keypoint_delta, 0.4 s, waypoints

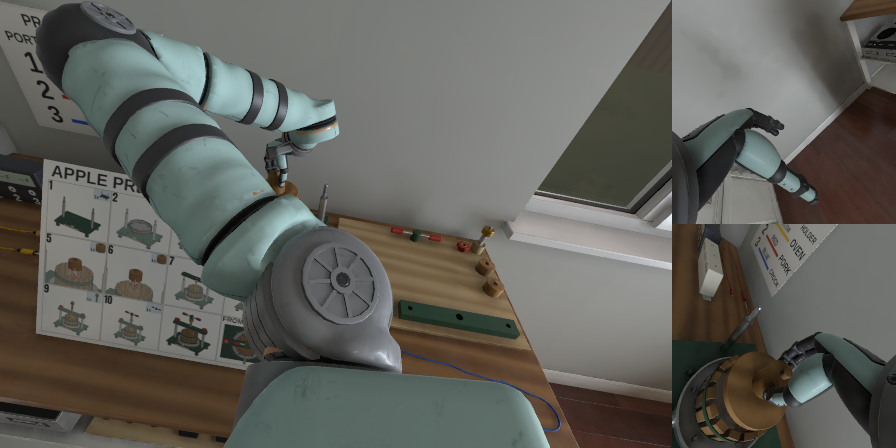R -80 345 578, -4 100 6, -56 -7 82, 33, tips 13 16 104, 18 61 105, 3 61 105. L -351 271 -453, 0 100 0, 100 0 -9, 81, tips 13 10 103, 18 -89 104, 3 -89 105. Base. Head -85 38. Camera 1344, 10 62 78, 99 -17 0

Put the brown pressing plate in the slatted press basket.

R499545499494499512510502489t501518496i499488497m501493498 B500500500 E500500
